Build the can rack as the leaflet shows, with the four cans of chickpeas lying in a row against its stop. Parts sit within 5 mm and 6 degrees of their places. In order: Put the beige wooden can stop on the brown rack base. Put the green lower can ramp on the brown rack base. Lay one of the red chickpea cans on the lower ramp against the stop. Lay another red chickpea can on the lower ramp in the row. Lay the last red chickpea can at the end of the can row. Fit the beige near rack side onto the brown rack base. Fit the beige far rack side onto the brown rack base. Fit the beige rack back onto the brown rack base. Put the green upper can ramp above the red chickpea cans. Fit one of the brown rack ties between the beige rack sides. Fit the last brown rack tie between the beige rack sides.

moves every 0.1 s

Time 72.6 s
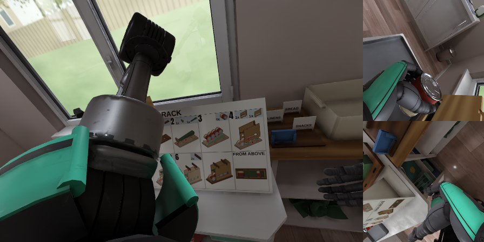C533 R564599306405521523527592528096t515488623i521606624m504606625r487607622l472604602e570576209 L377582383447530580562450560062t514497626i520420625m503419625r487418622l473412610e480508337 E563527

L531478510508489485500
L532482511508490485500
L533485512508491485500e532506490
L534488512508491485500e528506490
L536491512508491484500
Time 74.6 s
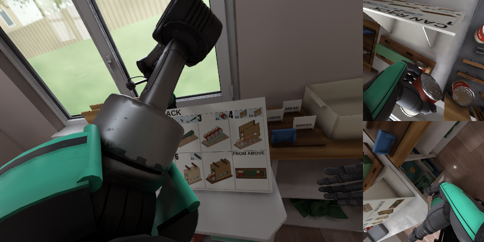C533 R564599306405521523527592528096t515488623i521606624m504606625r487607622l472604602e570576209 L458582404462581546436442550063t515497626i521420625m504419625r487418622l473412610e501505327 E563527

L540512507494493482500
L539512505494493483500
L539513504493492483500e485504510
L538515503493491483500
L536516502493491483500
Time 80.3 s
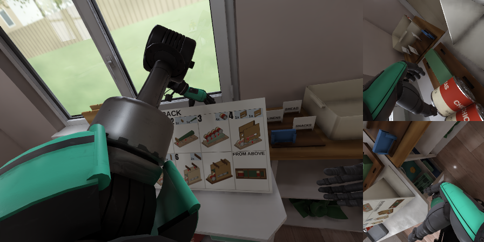C533 R564599306405521523527592528096t515488623i521606624m504606625r487607622l472604602e570576209 L501597407507598516404503528079t515502625i522408626m503408626r488408622l473410609e490515337 E563527

Lt500498500i499500500
L500500500t500497500
Lt500497500l499496499
Le508509499
Le517517498
Le524524497
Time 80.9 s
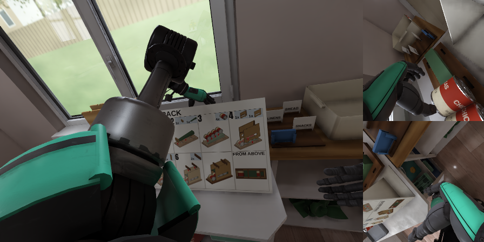C533 R564599306405521523527592528096t515488623i521606624m504606625r487607622l472604602e570576209 L501598407507598516404503528075t515498625i521408626m503408626r488408622l473407608e491516337 E563527

Le533534495
Le525532496
L501500500e515526497
Le511524498
hold
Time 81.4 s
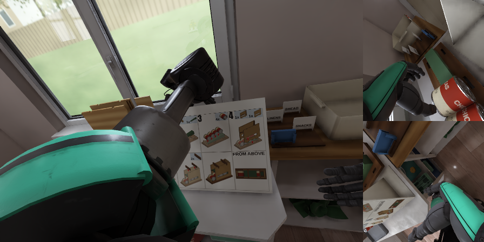C533 R564599306405521523527592528096t515488623i521606624m504606625r487607622l472604602e570576209 L501597407507598516404503528075t515498625i521409626m503408626r488408622l472406608e502530335 E563527

hold
hold
hold
L493492498501497504500t500505500i500495500m501496500r500495500l500496498
L487484496503494508500t500510499i500493500m501490499r500491500l500492496
L483476494504492511500i500493500m500491500r500491500
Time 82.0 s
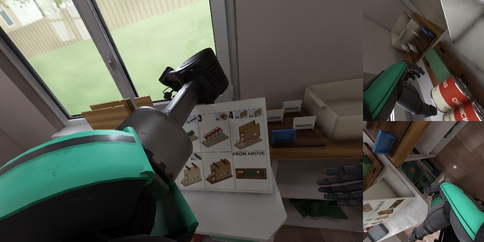C533 R564599306405521522527592527096t515488623i521606624m504606625r487607622l472604602e570576209 L498595406501598518403497524085t515503625i521404626m504403626r488403622l473402606e505529333 E563527

L480472493505491514500t500505500i500495500m500495500
L477472493506491515500l500499500
L477473494507491515500
L477474494508492515500
L477475493509492516500
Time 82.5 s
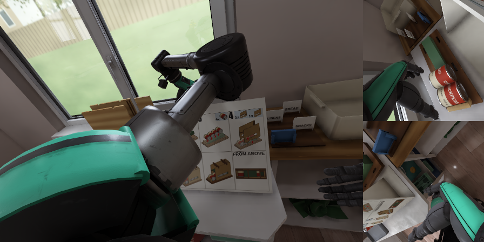C533 R564599306405521522527592528096t515488623i521606624m504606625r487607622l472604602e570576209 L486580403473592527405470507095t515508624i521398626m504398626r488398622l473399604e516524324 E563527

L477477493509493516500
L477479494509494516500
L478481495509495516500
L478482494509495517500
L478482494510496517500
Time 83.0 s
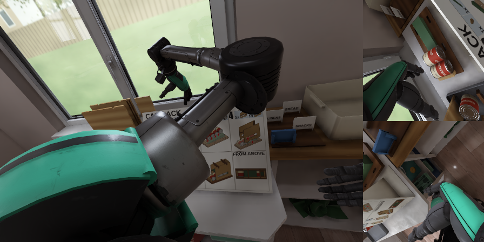C533 R564599306405521522527592528096t515488623i521606624m504606625r487607622l472604602e570576209 L473569401445575537417445489095t515508624i521399626m504398626r488398622l473400604e525528316 E563527

L478483495510496517500
L478484495509497517500
L478485495508498517500
L479486495508498518500e506525491
L479487495508498518500e503534493
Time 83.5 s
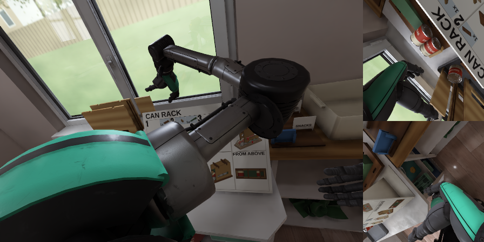C533 R564599306405521523527592528096t515488623i521606624m504606625r487607622l472604602e570576209 L460560398424547544439425475095t515508624i521399626m504398626r488398622l473400604e530538310 E563527

L478488495508499518500e498544496
L478489495507499518500e493549498
L478490496507499519500e492542497
L479490496506500519500e494533495
L479490496505501519500e494528494
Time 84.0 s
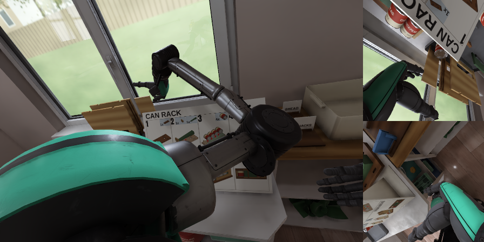C533 R564599306405521522527592528096t515488623i521606624m504606625r487607622l472604602e570576209 L448552396413514547466413464095t515508624i521399626m504398626r488398622l473400604e527559308 E563527

L479491496505501519500
L478492496505500519500
L479494495504500519500
L479493495504501519500
L479494496503501519500
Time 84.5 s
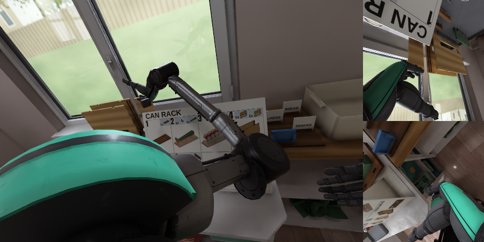C533 R564599306405521523527592528096t515488623i521606624m504606625r487607622l472604602e570576209 L437547394415480548497410457095t515508624i521399626m504398626r488398622l473400604e522573305 E563527

L479495496502501519500
L479496496502501520500
L480495495502502520500
L480496495501502520500
L480497495501501519500
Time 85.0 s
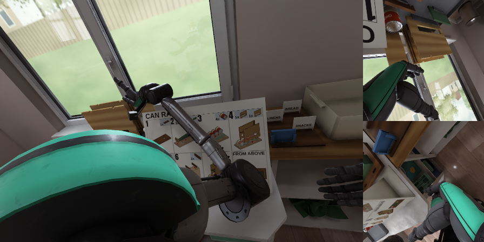C533 R564599306405521523527592528096t515488623i521606624m504606625r487607622l472604602e570576209 L427543392429450549527416453095t515508624i521399626m504398626r488398622l473400604e511588301 E563527

L480498496500501519500
L480498496500502519500
L480498495500502519500
L481498495500502519500
L481499495499502520500
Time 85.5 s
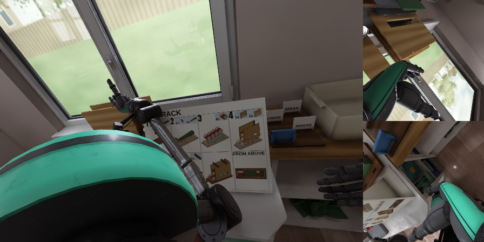C533 R564599306405521523527592528096t515488623i521606624m504606625r487607622l472604602e570576209 L418541390449430551551428452095t515508624i521399626m504398626r488398622l473400604e494601296 E563527

L481500495498502520500
L482501495498502519500
L483501495498502519500
L483501495498502519500
L483502495498502519500
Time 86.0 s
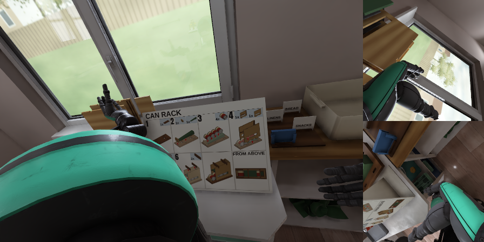C533 R564599306405521523527592528096t515488623i521606624m504606625r487607622l472604602e570576209 L409541388482418555573451452095t515508624i521399626m504398626r488398622l473400604e472609287 E563527

L483503495497502519500
L483503494497503519500
L484504494497503519500
L485505494497503519500
L486505494497503519500
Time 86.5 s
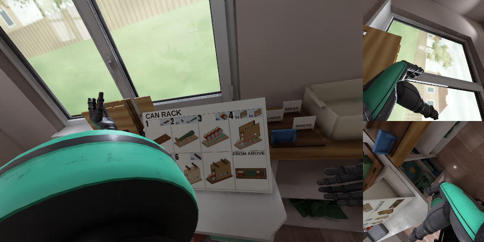C533 R564599306405521523527592528096t515488623i521606624m504606625r487607622l472604602e570576209 L402543385513420559583476449095t515508624i521399626m504398626r488398622l473400604e457609280 E563527

L486505493496503519500
L486506493496503518500
L487507493496503518500
L488508494496504518500e477494493
L489510493495505518500
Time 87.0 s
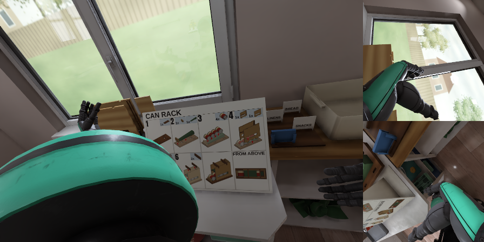C533 R564599306405521523527592528096t515488623i521606624m504606625r487607622l472604602e570576209 L397547382542434562583501445095t515508624i521399626m504398626r488398622l473400604e446607276 E563527

L489510492495505518500
L490511492495505518500
L492512492494505518500
L493515491494506517500
L493515491494507517500
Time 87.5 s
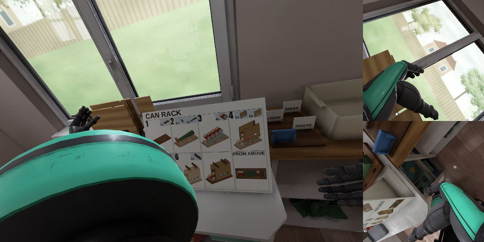C533 R564599306405521523527592528096t515488623i521606624m504606625r487607622l472604602e570576209 L393554378566458562574521436095t515508624i521399626m504398626r488398622l473400604e434603273 E563527

L495517491493507516500
L496518490492507516500
L498521489491508515500
L500522489491509514500
L502525488490510514500
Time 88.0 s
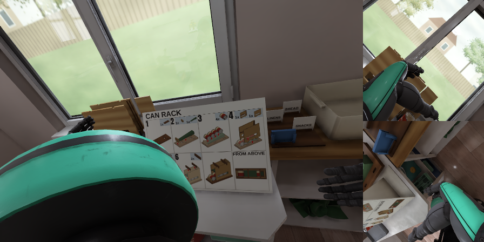C533 R564599306405521523527592528096t515488623i521606624m504606625r487607622l472604602e570576209 L392566372582488555556529423095t515508624i521399626m504398626r488398622l473400604e424596269 E563527

L504527488489511513500
L506528487489511511500
L508529487488512509500
L511531486487513508500
L512531486487513507500e488487494
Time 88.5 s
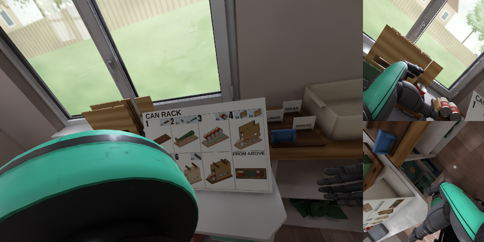C533 R564599306405521523527592528096t515488623i521606624m504606625r487607622l472604602e570576209 L396581366591512539536521409095t515508624i521399626m504398626r488398622l473400604e417590265 E563527

L514532486488513505500e490489496
L516531487489513503500
L517529490490511501500
L515525493492509501500
L509515496
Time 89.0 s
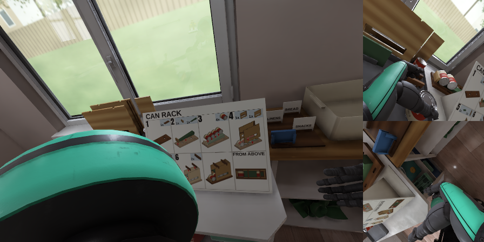C533 R564600306405521523527592528096t515488623i521606624m504606625r487607622l472604602e570576209 L405599358596523513513502401095t515508624i521399626m504398626r488398622l473400604e414587264 E563527

hold
hold
hold
hold
L503504500499501500500
L506508499
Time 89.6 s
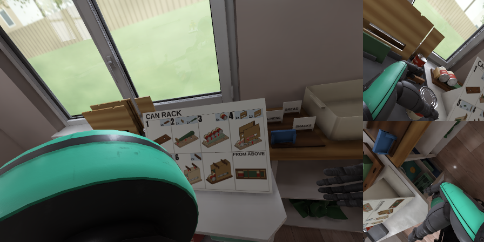C533 R564599306405521523527592528096t515488623i521606624m504606625r487607622l472604602e570576209 L406601358596524511511501401095t515508624i521399626m504398626r488398622l473400604e414588264 E563527

L505507499
L502502500
hold
hold
L503504500t500497500m500502500r500503500l499502501
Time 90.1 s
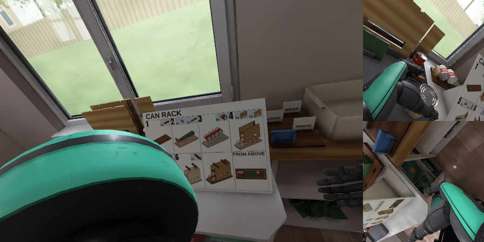C533 R564599306405521523527592528096t515488623i521606624m504606625r487607622l472604602e570576209 L407603358597524510510501401095t515508624i521399626m504398626r488398622l473400604e415588264 E563527

L507510501499500500500t500495500i500502500m500504500r500505500l500504502
L511514501t500495500m500504500r500505500l500505502
L512515501t500495500i500503500m500505500r500505500l500505502
L511514501t500495500i500503500m500505500r500505500l500505502
L511514501t500495500i500503500m500505500r500505500l499506501
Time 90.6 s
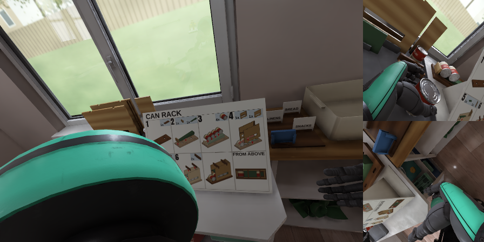C533 R564599306405521523527592528096t515488623i521606624m504606625r487607622l472604602e570576209 L413610358597524510510500401080t515499624i521403626m504406625r488406622l473410609e418591263 E563527

L511513501t500495500i500503500m500505500r500505500l499505500
L510512501t500495500i500503500m500505500r500505500
L508510501t500495500i500503500m500505500r500505500
L506508500t499500500m500505500r500505500l500504500
L503505500t499501500i500503500m500505500r500505500l500506500
